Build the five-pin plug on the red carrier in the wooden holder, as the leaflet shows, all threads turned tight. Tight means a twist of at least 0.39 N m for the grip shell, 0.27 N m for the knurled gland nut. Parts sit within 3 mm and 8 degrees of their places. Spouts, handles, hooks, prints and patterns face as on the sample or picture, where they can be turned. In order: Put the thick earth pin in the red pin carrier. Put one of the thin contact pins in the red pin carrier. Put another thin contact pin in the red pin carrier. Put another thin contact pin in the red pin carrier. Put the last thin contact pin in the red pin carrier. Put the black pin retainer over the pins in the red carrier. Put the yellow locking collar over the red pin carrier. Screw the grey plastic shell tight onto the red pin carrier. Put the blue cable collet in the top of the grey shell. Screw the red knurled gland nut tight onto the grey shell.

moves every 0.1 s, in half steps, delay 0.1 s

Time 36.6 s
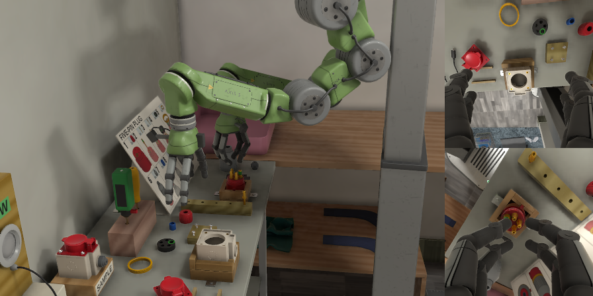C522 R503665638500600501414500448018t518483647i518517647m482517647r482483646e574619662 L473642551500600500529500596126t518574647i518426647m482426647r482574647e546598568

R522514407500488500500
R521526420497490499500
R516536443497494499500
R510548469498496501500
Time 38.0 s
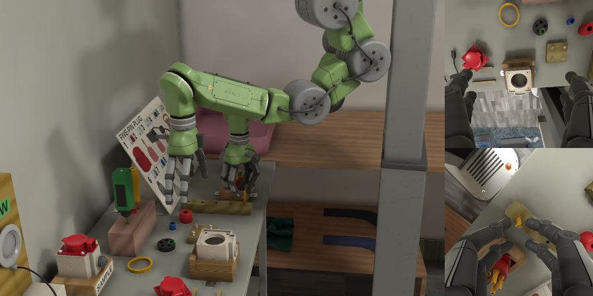C522 R506680621500600500418500443011t518487647i518514647m482514647r482486647e574621659 L473642551500600500529500596126t518574647i518426647m482426647r482574647e546598568

Rt500506500i500493499m500495500r500505500
Rt500506500i500494499m500495500r500505500
Rt500501499i500498499m500495500r500505500
Rt500500499i500499499m500495500r500505500
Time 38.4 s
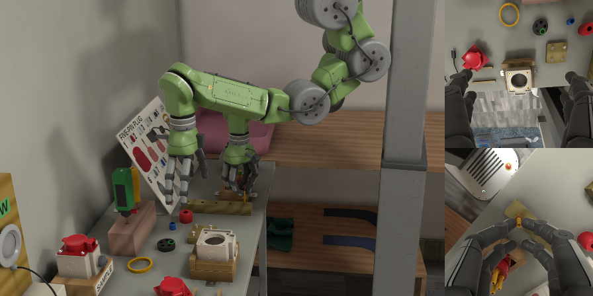C522 R506680621500600500418500443005t518491648i518511648m482509647r482490647e574621659 L473642551500600500529500596126t518574647i518426647m482426647r482574647e546598568

Rt500502499i500497499m500498500r500503500
Rt500508498i500492498m500495498r500504498
Rt500511496i500487495m500491495r500509495
hold
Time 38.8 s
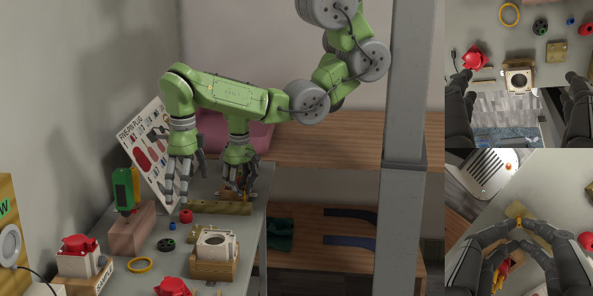C522 R506680621500600500418500443004t518491647i518511648m482507647r482493646e574621659 L473642551500600500529500596126t518574647i518426647m482426647r482574647e546598568

hold
R503478501
R503458501
R501446502
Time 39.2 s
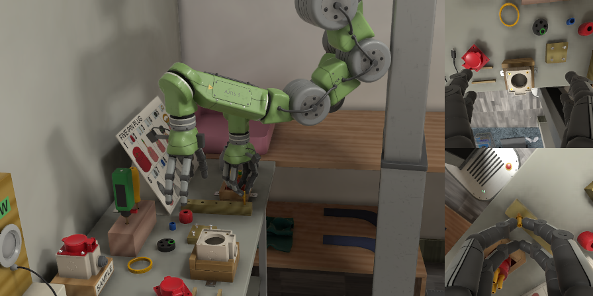C522 R506675621499600500418500443003t518492647i518511648m482506646r482494646e574621659 L473642550500600500529500596126t518574647i518426647m482426647r482574647e546598568

R501442506500498500500
R497440519500492500500
R496442535499486498500
R493454553501478497500
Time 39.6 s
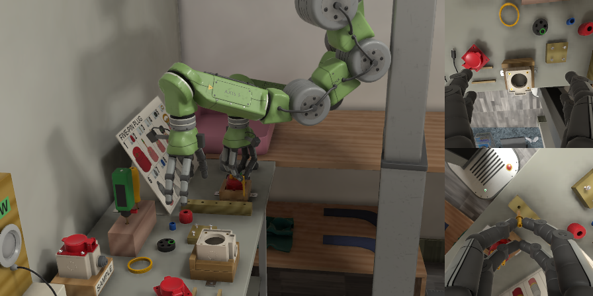C522 R506663625500600499421499438003t518492647i518511648m482506646r482494646e573618659 L473642550500600500529500596126t518574647i518426647m482426647r482574647e546598568

R491466568502470499500
R490472577500466500500
R489472579500466500500
R490474575502468499500
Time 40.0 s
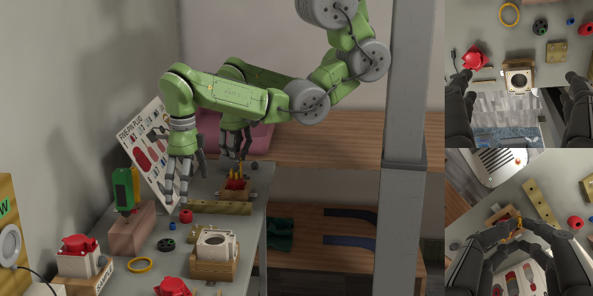C522 R503656640500600499438499422003t518492647i518511648m482506646r482494646e574615662 L473642551500600500529500596126t518574647i518426647m482426647r482574647e546598568

R491478568503470501500
R493498553503476501500
R496520539502482499500
R499534522
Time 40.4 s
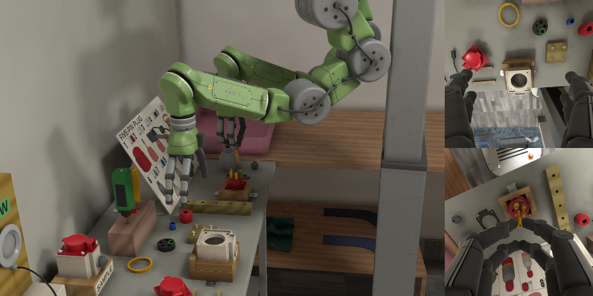C522 R501656652500600499453500412003t518492647i518511648m482506646r482494646e574614664 L473642551500600500529500596126t518574647i518426647m482426647r482574647e546598568

R500538509501496502500
R501526502
hold
hold
